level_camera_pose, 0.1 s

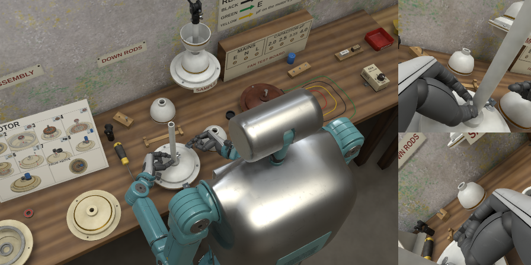R -17 1477 886, -97 20 -13, -8 23 97, 0, tips 21 44 80, 18 45 123, 6 44 75. L -95 1499 829, 76 49 44, 51 -1 -86, 2, tips 14 -35 124, 16 -59 125, 7 -45 63. Base. Camera 2452, 1 84 53, 100 -1 0
R496869472403520487492523597000t500500500i500500500m500500500 L476875457576549544551499414002t500500500i500500500m500500500 B500500500

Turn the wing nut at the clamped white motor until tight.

R498868472403520487492523597000t500501501i499503501 L476875457576548544551499414008t500507500i500495500m500500502
